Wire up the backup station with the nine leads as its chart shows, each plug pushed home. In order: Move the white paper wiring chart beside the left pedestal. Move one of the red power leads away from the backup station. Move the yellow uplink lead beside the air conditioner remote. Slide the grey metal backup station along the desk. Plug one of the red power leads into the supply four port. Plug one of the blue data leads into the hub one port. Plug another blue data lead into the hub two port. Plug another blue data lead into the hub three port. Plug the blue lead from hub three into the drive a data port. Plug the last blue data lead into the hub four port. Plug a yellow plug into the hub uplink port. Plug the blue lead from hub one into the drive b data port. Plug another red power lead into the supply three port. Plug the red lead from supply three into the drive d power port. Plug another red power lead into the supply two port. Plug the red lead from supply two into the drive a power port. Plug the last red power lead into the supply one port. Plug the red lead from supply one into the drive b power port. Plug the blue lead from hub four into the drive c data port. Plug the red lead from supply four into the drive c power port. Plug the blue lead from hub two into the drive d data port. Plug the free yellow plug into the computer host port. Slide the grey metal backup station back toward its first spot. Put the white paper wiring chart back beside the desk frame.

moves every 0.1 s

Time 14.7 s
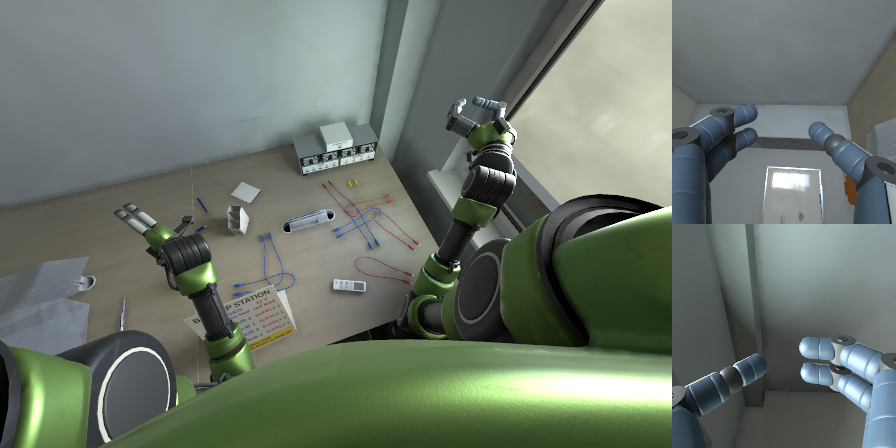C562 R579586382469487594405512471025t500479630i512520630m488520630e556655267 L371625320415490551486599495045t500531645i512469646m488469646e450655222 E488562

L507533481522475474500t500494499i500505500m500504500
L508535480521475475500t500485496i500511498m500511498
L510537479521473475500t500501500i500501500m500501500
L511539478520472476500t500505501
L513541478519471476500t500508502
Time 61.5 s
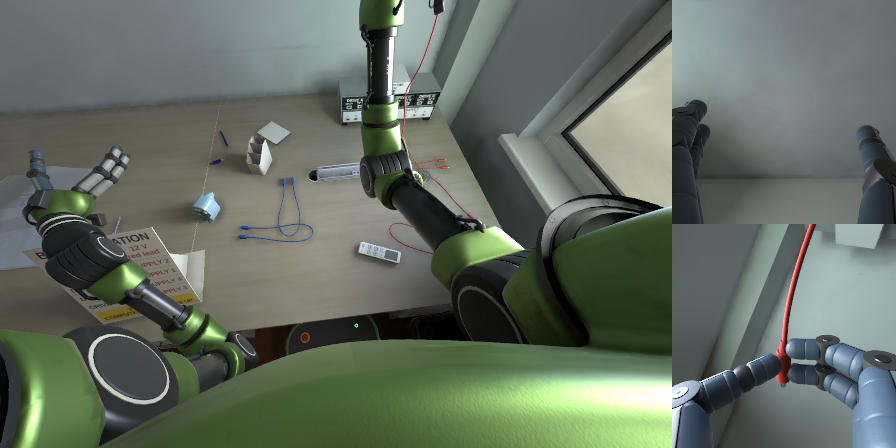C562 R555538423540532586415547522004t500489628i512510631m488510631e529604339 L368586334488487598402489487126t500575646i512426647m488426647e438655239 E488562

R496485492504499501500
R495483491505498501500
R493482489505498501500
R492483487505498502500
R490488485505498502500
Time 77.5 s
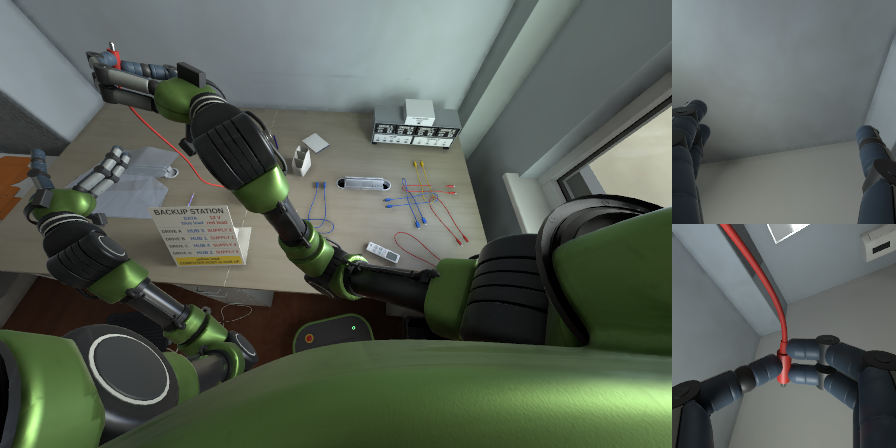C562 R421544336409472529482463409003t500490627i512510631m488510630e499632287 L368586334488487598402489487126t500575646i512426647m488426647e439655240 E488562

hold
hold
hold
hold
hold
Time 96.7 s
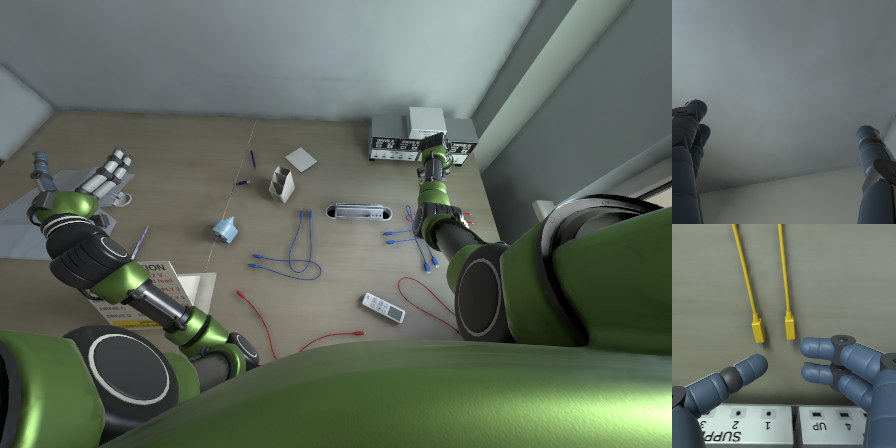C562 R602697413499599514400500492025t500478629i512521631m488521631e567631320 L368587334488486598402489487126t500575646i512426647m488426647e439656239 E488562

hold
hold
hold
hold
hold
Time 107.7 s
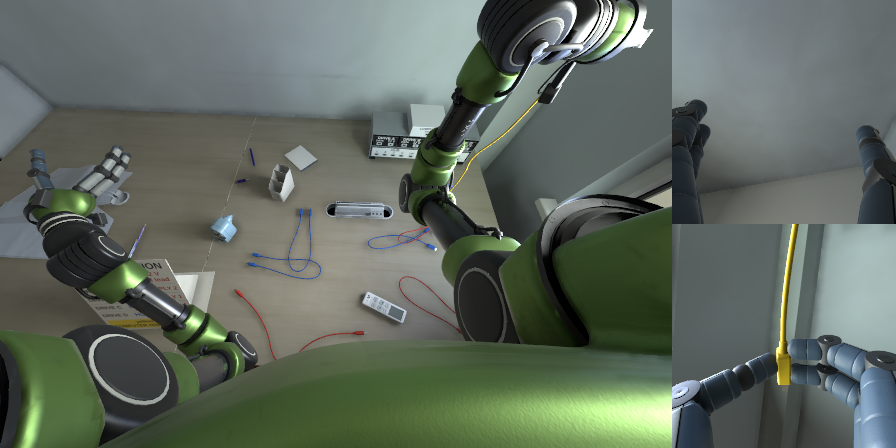C562 R603546363562534571422520559006t500488629i512511630m488511630e555617334 L368586334488487598402489487126t500575646i512426647m488426647e438655240 E488562

R507499511500492500500
R512499517500487500500
R514500520500484500500
R514500519500481500500t500507496
R513500517500478500500t500508495i500492496m500494497
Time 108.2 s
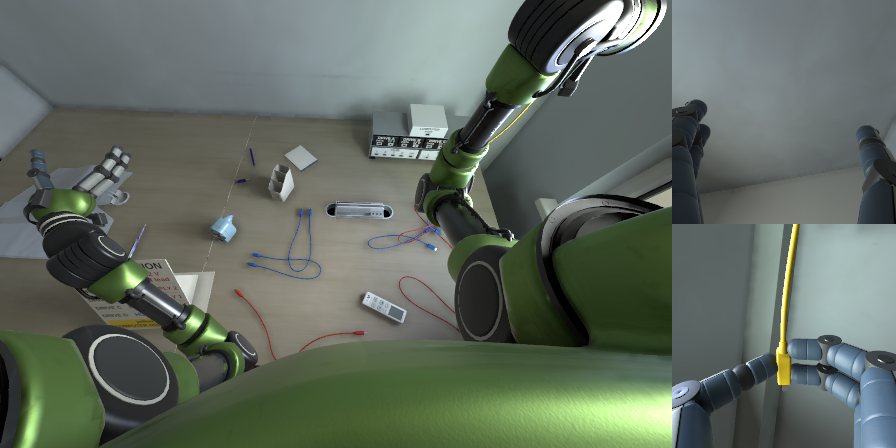C562 R608546372544534583410521540006t500488629i512511630m488511630e565617333 L368586334488486598402489487126t500575646i512426647m488426647e438655240 E488562

R510499511501475500500t500509494i500491495
R508499505501474500500m500493496
R505499501500474500500
R504499499500474500500
R503499499500476500500
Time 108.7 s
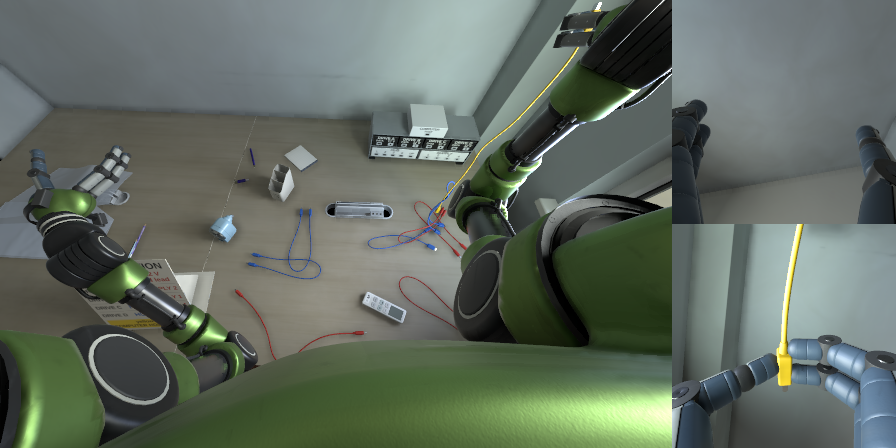C562 R610546375513534593402521506005t500489628i512511630m488511630e586617326 L368586334488486598402489487126t500575646i512426647m488426647e438655240 E488562

R503499498500478500500
R502499498500481501500
R501499497501484501500
R500499497501489501500
Rt500507497m500494497
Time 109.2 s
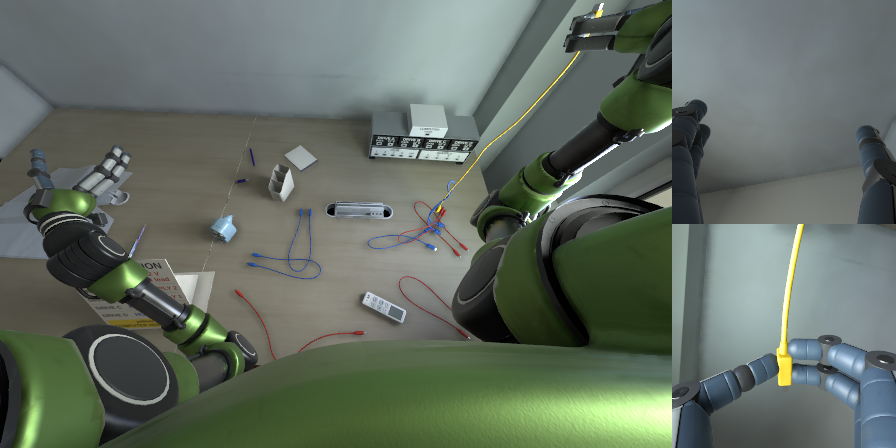C562 R610547375486534593404520479005t500489628i512511630m488511630e599617318 L368586335488486598402489487126t500575646i512426647m488426647e438655240 E488562

Rt500505498i500493496m500495498
hold
Rm500495497
hold
R500499498
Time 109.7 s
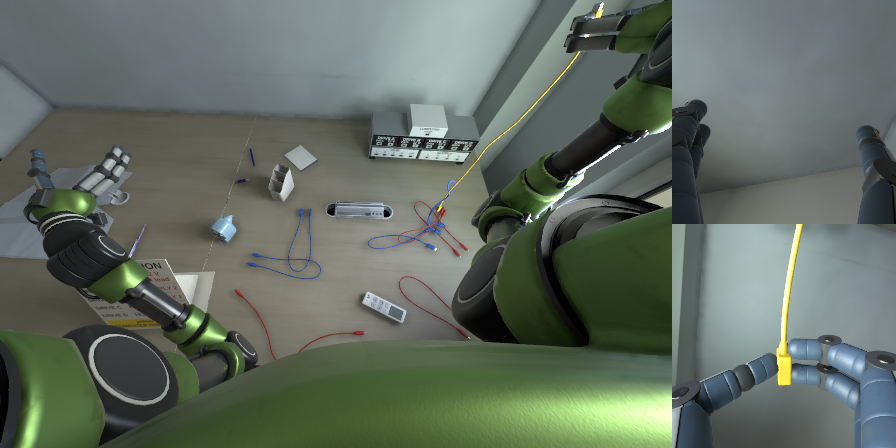C562 R610546375486534593405520478006t500488629i512511630m488511630e600617317 L368586335488487598402489487126t500575646i512426647m488426647e438655240 E488562

hold
hold
hold
R499498499 L499499498
R499493499e499494501 L499494498e500494500
R499486498e499487501 L499487498e500487500
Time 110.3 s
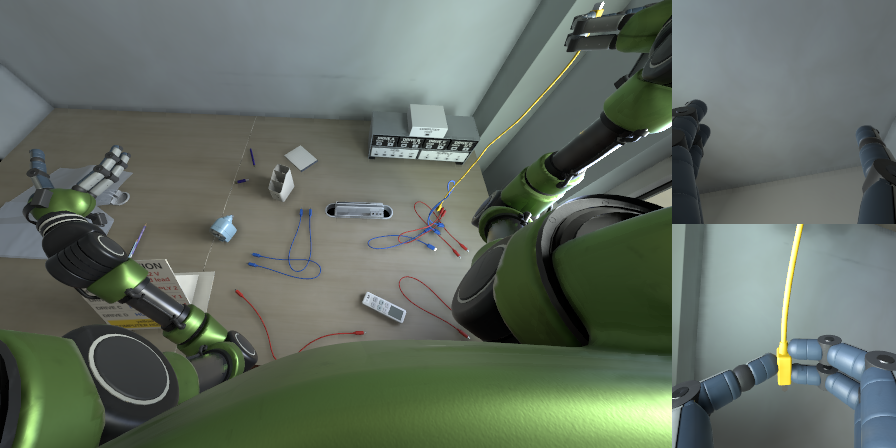C562 R610546375486534593404520478006t500488629i512511630m488511630e600617317 L368586334488486598402489487126t500575646i512426647m488426647e438656240 E488562

R499478498e499479501 L499479499e500480501
R500472498e501473502 L499473499e498476502
R500468498e502469504 L499469499e496474504
R500470498e501471503 L500471498e497474503
R499473498e500474502 L500474498e499475501
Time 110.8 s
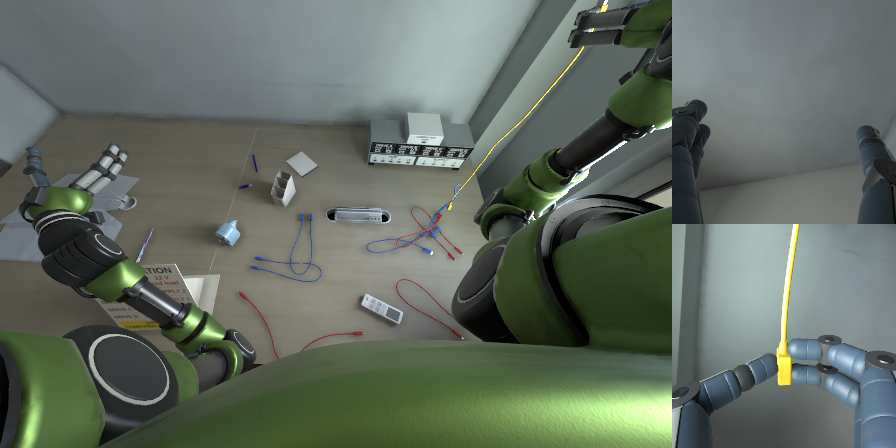C562 R610545375486534593404520478006t500488629i512511630m488511630e601616318 L368584334488487598402489487126t500575646i512426647m488426647e437656241 E488562

R499475498e499476501 L500475498e500476500
R499475498e499476501 L499475499e500476500
R499475498e498476501 L499475499e500475500
R499474498e499475501 L499475499e500475500
R499474499e499475501 L499475498e500475500
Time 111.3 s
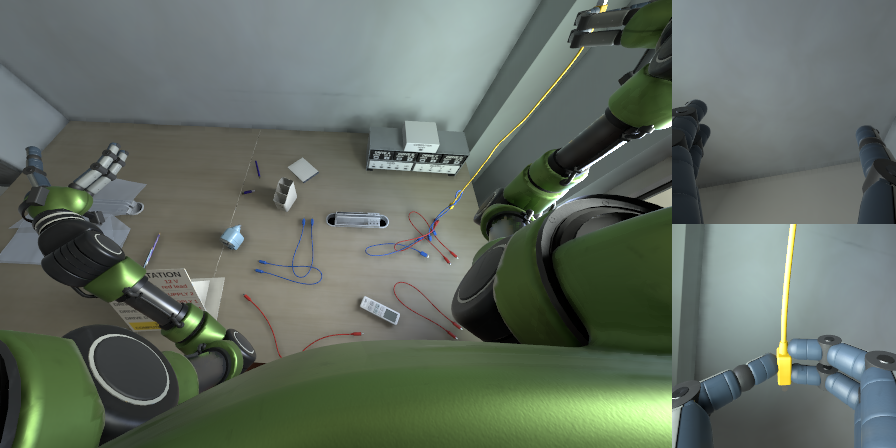C562 R610545375486534593404520478006t500488629i512511630m488511630e601616318 L368584335488487598402489487126t500575646i512426647m488426647e437656241 E488562

R499474499e499475501 L499475498e500475500
R500475498e499476500 L499475498e500475500
R500477498e498478499 L499477498e502475499
R500482498e496483497 L500482498e504477496
R499489498e496490498 L500490498e504485497
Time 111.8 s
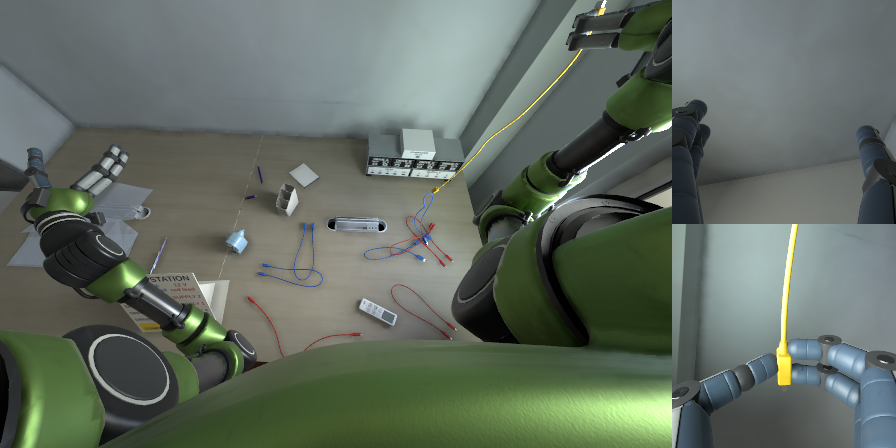C562 R610546375486534593404520478006t500488629i512511630m488511630e601617317 L368585334488486598402489487126t500575646i512426647m488426647e437656240 E488562

R499495498 Le502493498
hold
hold
hold
hold
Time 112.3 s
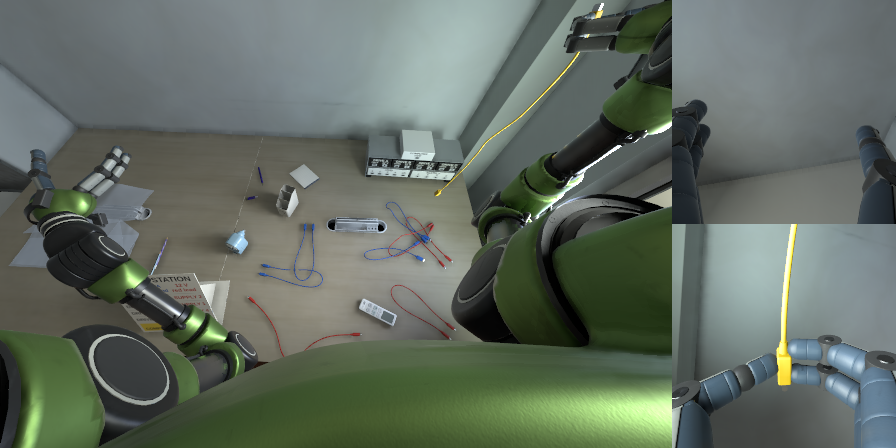C562 R610547375486534593405520478006t500488629i512511630m488511630e600617317 L368586334488487598402489487126t500575646i512426647m488426647e438655239 E488562

hold
L499499498
hold
hold
hold
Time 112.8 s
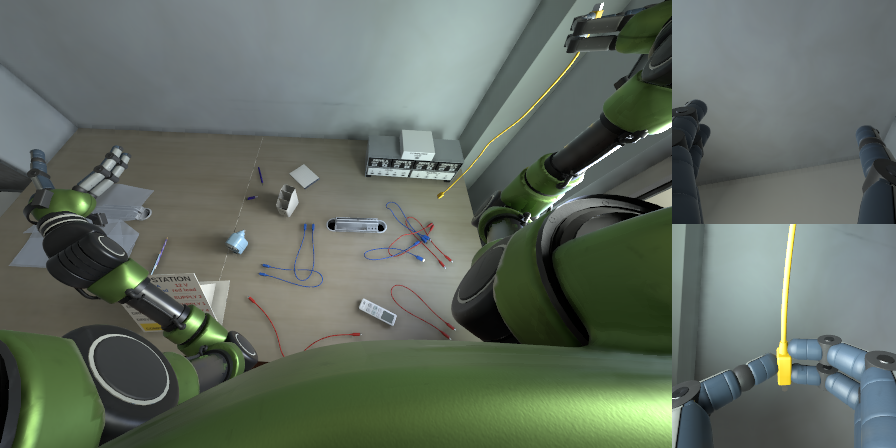C562 R610547375486534593404520478006t500488629i512511630m488511630e600617317 L368586334488486598402489487126t500575646i512426647m488426647e438655240 E488562

hold
hold
hold
hold
hold
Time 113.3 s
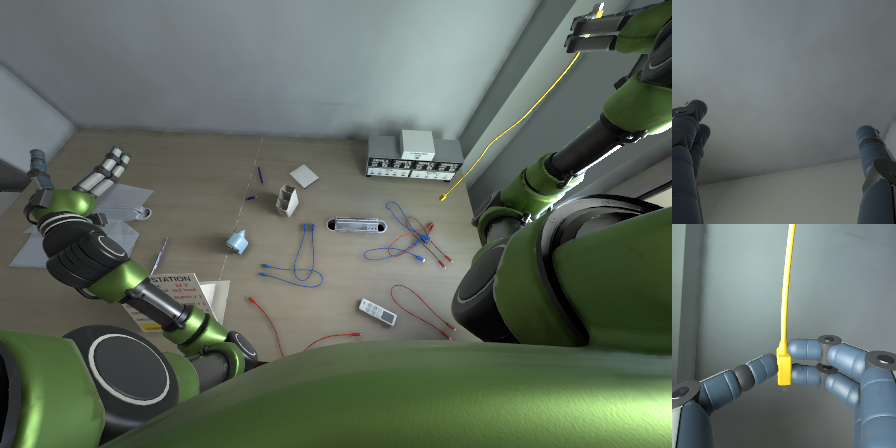C562 R610547375486534593404520478006t500488629i512511630m488511630e600617317 L368586334488486598402489487126t500575646i512426647m488426647e438655240 E488562

hold
hold
hold
hold
hold
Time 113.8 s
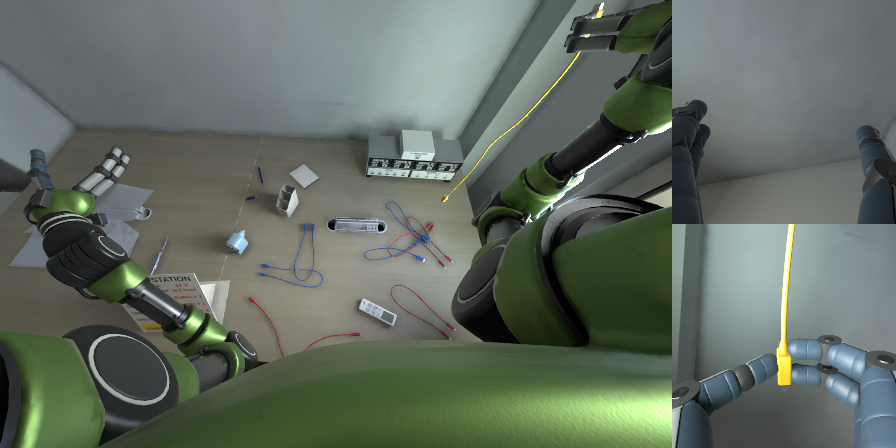C562 R610547375486534593404520478006t500488629i512511630m488511630e600617317 L368586334488487598402489487126t500575646i512426647m488426647e438655240 E488562

hold
hold
R494497500500499500500
R488494502499498500500
R482492504499497500500
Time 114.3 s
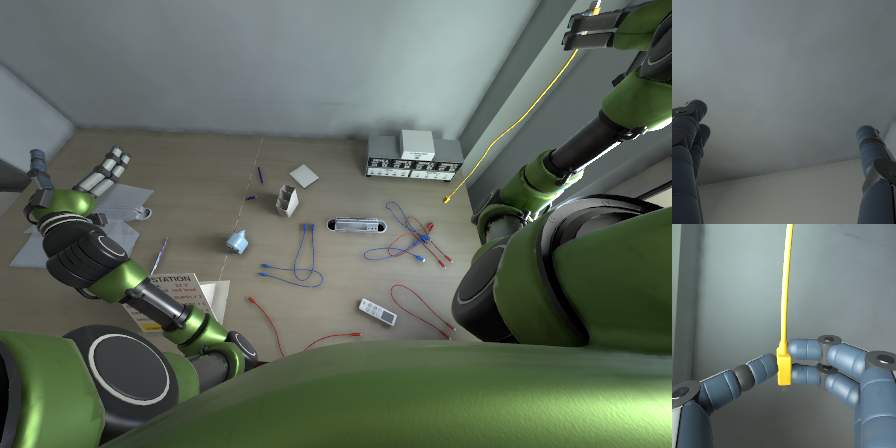C562 R608545376484534593405520477006t500488629i512511630m488511630e599616318 L368586334488486598402489487126t500575646i512426647m488426647e438655240 E488562

R478490506499496500500
R474489506499495500500
R471488506499494501500
R466489506500493501500
R460489506500492501500
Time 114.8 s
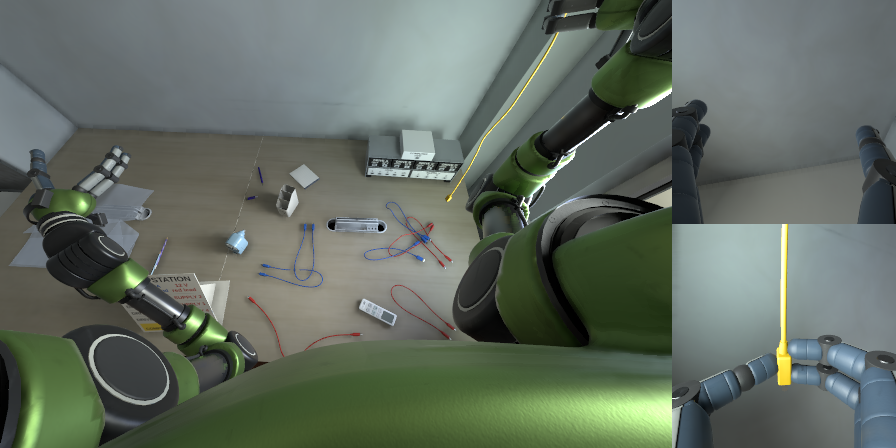C562 R597542379477535591407519469006t500488629i512511630m488511630e595611325 L368586334488487598402489487126t500575646i512426647m488426647e438655240 E488562

R454490506500491501500
R449490507500490501500
R445491506501489501500
R441491505501488501500
R438491502501487501500
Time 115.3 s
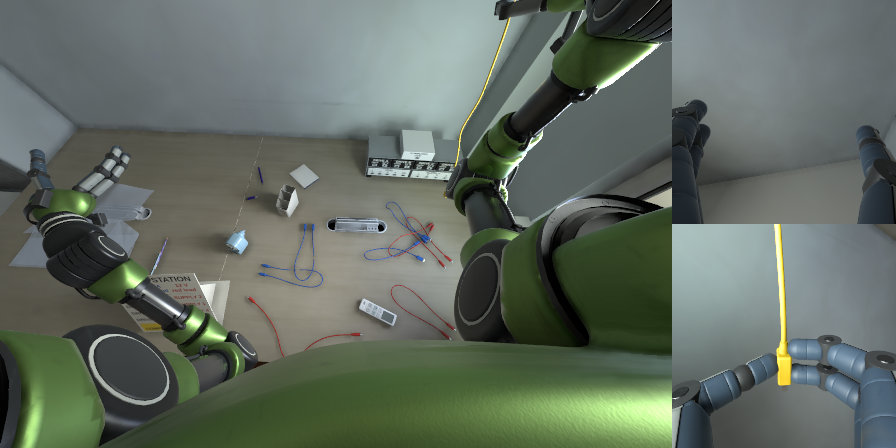C562 R571537382461534586413517453006t500488629i512511630m488511630e583607334 L368586334488487598402489487126t500575646i512426647m488426647e438655239 E488562

R437492500501487501500
R436493498501487502500
R436494496502487502500
R436494493502487502500
R436495490502486503500
